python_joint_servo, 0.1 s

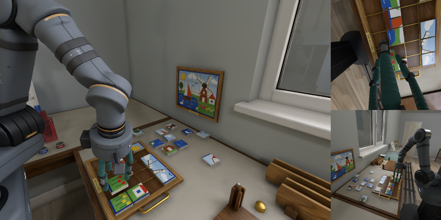R joints -45 96 16 128 -150 -56 17, 356 -23 60, 3 27 -96, 90 40 14, 61. Torso joints 629. Base. Camera 218 -410 431, 63 68 -37, 73 -68 -1
arm.servo_j([-0.783, 1.671, 0.280, 2.241, -2.612, -0.974, 0.303])
arm.gripper.move(0.061)
torso.move(0.629)
base.move(0.000, 0.000, 0.000)

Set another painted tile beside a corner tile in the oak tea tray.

arm.servo_j([-0.798, 1.697, 0.278, 2.280, -2.614, -0.944, 0.271])
arm.gripper.move(0.057)
